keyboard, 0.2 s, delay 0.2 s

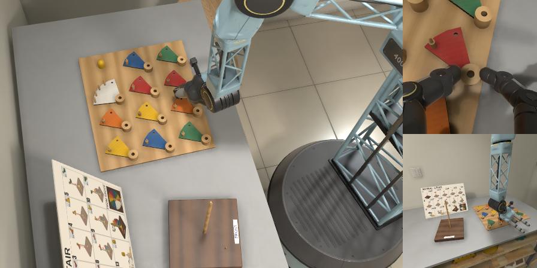R 50 1400 933, -28 75 61, 89 -4 45, 23, tips 0 -23 175, 30 120 161, 0 23 177, -30 120 161. Camera 1433, 5 88 47, 100 -6 0

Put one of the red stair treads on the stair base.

> d1 r30 s9 q4 x15 thumb 0 1 0 index 0 -5 3 ring 0 -5 3
